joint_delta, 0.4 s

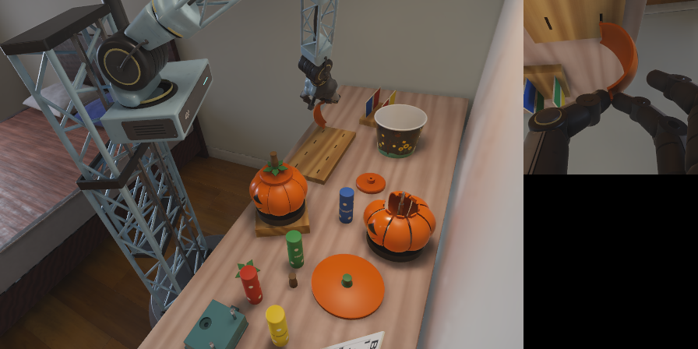R joints 4 58 35 123 -28 -14 -110, 548 407 181, 12 63 -77, -88 42 21, 0, tips 0 -12 175, 30 51 178, 0 11 175, -30 50 178. Torso joints 694. Base. Camera 510 -794 818, -17 75 -64, 99 10 -14

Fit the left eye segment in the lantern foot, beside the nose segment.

R536474509521494510511501t500508497i500501501m500488495r500500500 B500500500
